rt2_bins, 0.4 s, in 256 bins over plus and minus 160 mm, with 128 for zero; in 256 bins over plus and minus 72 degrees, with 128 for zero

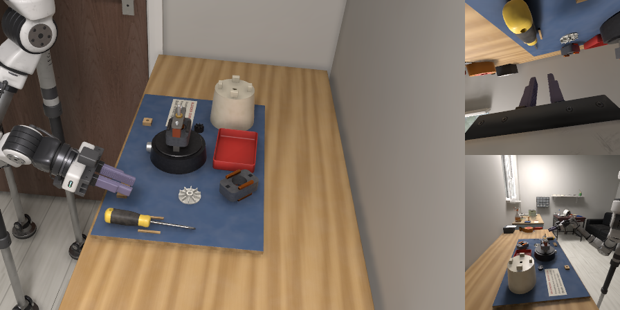R 664 -241 118, 88 30 -37, -33 95 0, 22. Base. Camera 1123 -900 827, -26 75 -61, 92 38 8

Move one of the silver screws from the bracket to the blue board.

0 142 156 163 117 153 128 204 128 128 128
